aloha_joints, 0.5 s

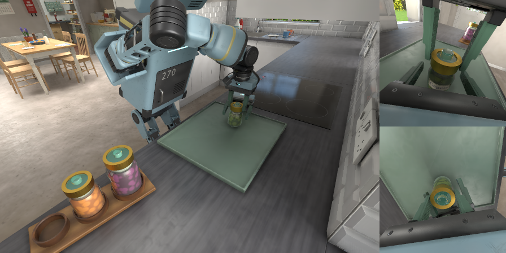R joints 136 8 -119 93 -62 65 161, 460 -4 1008, -1 1 -100, -100 -1 1, 54. L joints 70 42 -72 111 -80 21 -42, 459 -7 967, 21 -94 -26, -98 -22 0, 90. Torso joints 458. Base. Camera 742 -659 1381, -53 63 -57, 78 63 -2
[1.225, 0.731, -1.248, 1.932, -1.404, 0.369, -0.726, 0.81, 2.377, 0.138, -2.082, 1.622, -1.079, 1.140, 2.816, 0.49, 0.458, 0.000, 0.000, 0.000]

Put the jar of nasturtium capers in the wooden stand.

[1.189, 0.811, -1.192, 1.981, -1.328, 0.400, -0.793, 0.81, 2.377, 0.137, -2.082, 1.622, -1.080, 1.142, 2.814, 0.40, 0.458, 0.000, 0.000, 0.000]
